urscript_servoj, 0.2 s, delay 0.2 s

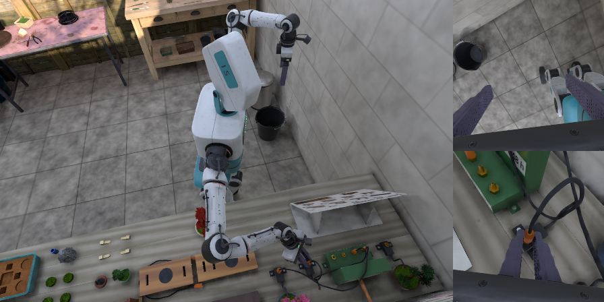R joints 77 85 -107 113 35 -49 79, 469 -485 54, 54 -24 -81, -39 -92 1, 17. L joints 0 129 33 109 -41 102 -144, 309 314 442, 0 0 -100, 0 -100 0, 128. Torso joints 396. Base. Camera 202 -735 1273, -12 55 -83, 99 12 -6
servoj([1.3419, 1.4773, -1.8688, 1.9775, 0.6173, -0.8532, 1.3710]) # right
rq_move(222) # right
servoj([0.0061, 2.2582, 0.5755, 1.8958, -0.7189, 1.7731, -2.5155]) # left
rq_move(0) # left
set_torso([0.396])
set_base([0.000, 0.000, 0.0000])

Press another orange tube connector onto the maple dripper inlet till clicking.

servoj([1.3267, 1.4651, -1.8745, 1.9556, 0.5969, -0.8302, 1.3906]) # right
rq_move(255) # right
servoj([-0.0003, 2.2632, 0.5770, 1.8936, -0.7182, 1.7692, -2.5159]) # left
set_base([0.000, 0.000, -0.0002])
